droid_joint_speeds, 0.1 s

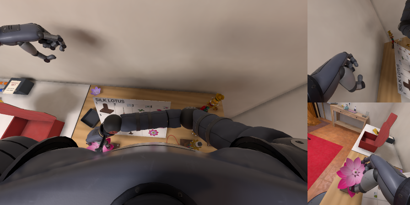R joints 33 -9 -92 92 42 -57 20, 141 268 200, -35 5 -94, 12 99 0, 47, tips 17 4 125, 15 88 125, 6 43 71, -10 40 62, -21 39 57. L joints 120 93 -115 107 -44 59 124, 442 345 496, 15 -31 -94, -48 81 -35, 17, tips 17 -25 107, 17 -69 108, 6 -44 75, -10 -40 66, -21 -39 59. Torso joints 919. Base. Head 0 66. Camera 107 -2 807, 41 0 -91, 0 -100 0

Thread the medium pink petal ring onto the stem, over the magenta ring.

[-0.01, 0.00, -0.01, -0.03, 0.00, 0.03, -0.02, 0.67, 0.000, 0.000, 0.000, 0.000, 0.000, 0.000, 0.000, 0.000, 0.000, 0.000, 0.000, 0.000, 0.000, 0.000, 0.000, 0.00, 0.00, 0.00, 0.00, 0.00, 0.00, 0.01, 0.83, 0.000, 0.000, 0.000, 0.000, 0.000, 0.000, 0.000, 0.000, 0.000, 0.000, 0.000, 0.000, 0.000, 0.000, 0.000, -0.001, 0.000, 0.000, 0.00, 0.00, 0.00]
